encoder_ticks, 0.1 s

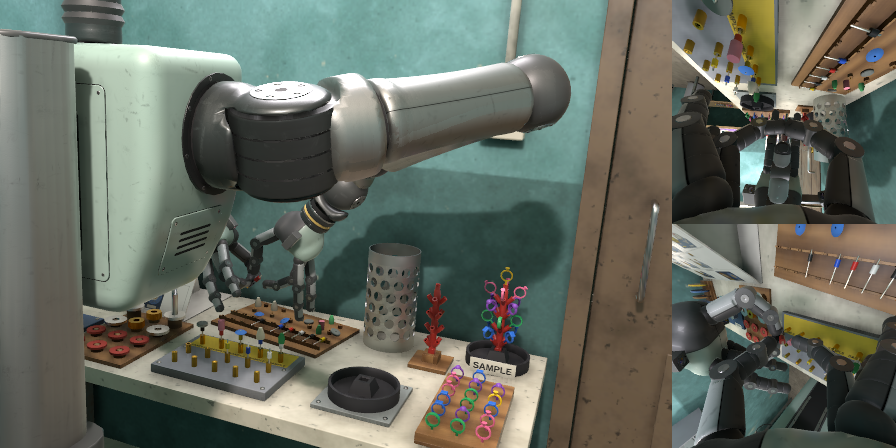R joints 106 42 -121 121 -28 10 -106, 452 -8 148, 0 65 -76, 9 -76 -64, 16, tips 0 -18 145, 23 103 129, 0 16 146, -23 100 131. L joints 101 46 -122 120 -23 9 -17, 450 15 125, 1 -70 -71, 100 1 0, 0, tips 0 8 129, 23 -85 141, 0 -4 130, -23 -85 141. Torso joints 719. Base. Camera -531 -540 500, 91 36 -22, 38 -92 5
3257,2527,677,3422,1731,2159,844,16,0,-18,145,23,103,129,0,16,146,-23,100,131,3194,2568,665,3415,1788,2148,1859,0,0,8,129,23,-85,141,0,-4,130,-23,-85,141,719,0,0,2048

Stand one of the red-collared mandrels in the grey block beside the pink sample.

3246,2516,677,3418,1736,2143,843,17,0,-18,145,23,102,129,0,17,146,-23,103,129,3195,2568,665,3416,1788,2147,1859,0,0,6,126,23,-84,142,0,-1,129,-23,-85,141,719,0,0,2048
